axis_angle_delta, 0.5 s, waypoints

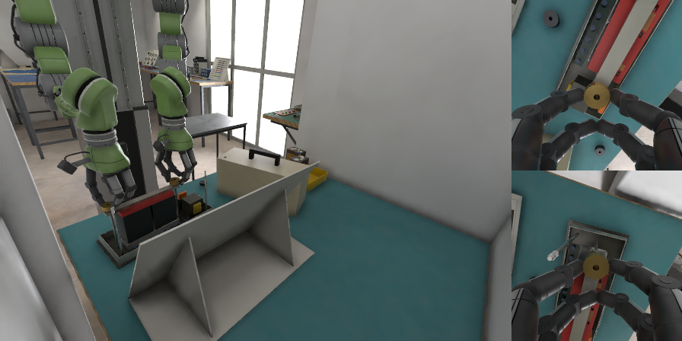R 482 -210 140, 0 0 -100, -94 -33 0, 23, tips 18 -20 146, 18 19 146, -18 6 142, -18 -6 142. L 467 -32 141, 0 -1 -100, -87 -50 0, 23, tips 18 19 147, 18 -20 147, -18 -6 142, -18 7 142. Base. Camera 1054 -349 494, -59 67 -45, 72 69 7

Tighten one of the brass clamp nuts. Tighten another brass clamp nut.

right position: -1.2 -1.4 0.0; rotation: 0.00 0.00 1.00 58.5; gripper: 3.2; thumb: 0.0 -0.5 0.0; index: 0.0 0.5 0.0; middle: 0.0 0.4 0.0; ring: 0.0 -0.4 0.0
left position: -0.9 -1.6 0.0; rotation: 0.00 0.00 1.00 58.2; gripper: 3.4; thumb: 0.0 0.6 -0.1; index: 0.0 -0.6 0.0; middle: 0.0 -1.3 0.3; ring: 0.0 1.2 0.3
base: 0.0 0.0 0.0
